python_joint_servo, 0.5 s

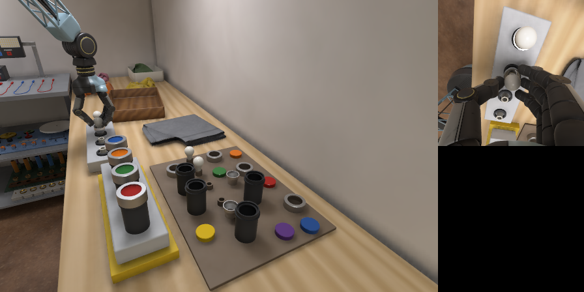R joints -19 47 -23 102 -151 -37 -155, 733 25 910, 0 0 -100, 70 -72 0, 29, tips 0 -24 175, 30 22 176, 0 28 179, -30 20 176. Torso joints 584. Camera -123 -554 1279, 88 9 -46, 11 -99 2
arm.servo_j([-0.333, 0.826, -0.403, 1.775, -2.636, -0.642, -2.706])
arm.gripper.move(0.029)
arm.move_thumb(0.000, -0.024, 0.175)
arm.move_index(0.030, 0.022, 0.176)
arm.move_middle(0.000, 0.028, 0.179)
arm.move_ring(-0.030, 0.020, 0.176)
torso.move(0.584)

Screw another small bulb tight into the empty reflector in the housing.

arm.servo_j([-0.490, 0.898, -0.629, 1.769, -2.378, -0.731, -1.898])
arm.gripper.move(0.013)
arm.move_thumb(0.000, -0.008, 0.169)
arm.move_index(0.030, 0.016, 0.175)
arm.move_middle(0.000, 0.012, 0.174)
arm.move_ring(-0.030, 0.013, 0.175)
